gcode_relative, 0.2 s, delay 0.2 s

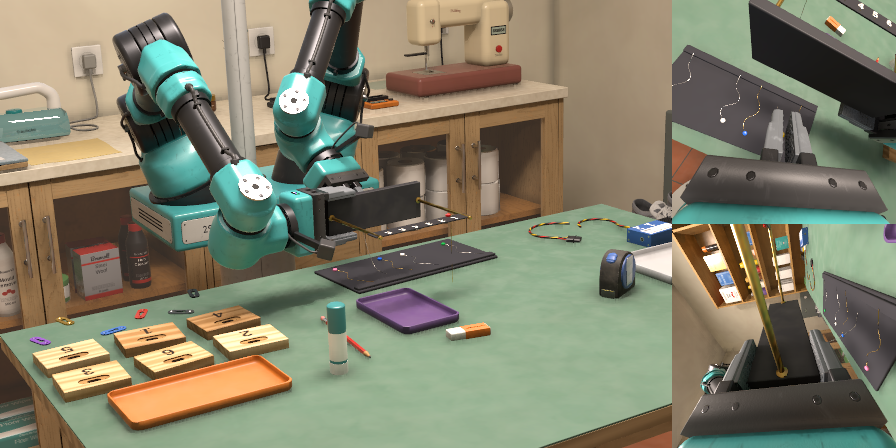R 699 -140 931, -7 100 -1, 0 -1 -100, 60. L 623 -69 905, 74 20 -64, 33 -94 9, 8. Camera 2222 -937 1401, -86 44 -27, 47 88 -5

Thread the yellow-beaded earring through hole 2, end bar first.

T1 G91 G1 X0.0 Y0.0 Z0.0 A0.0 B0.0 C0.0 S49.9
T2 G91 G1 X5.5 Y2.6 Z47.6 A-3.1 B-1.5 C3.2 S7.3
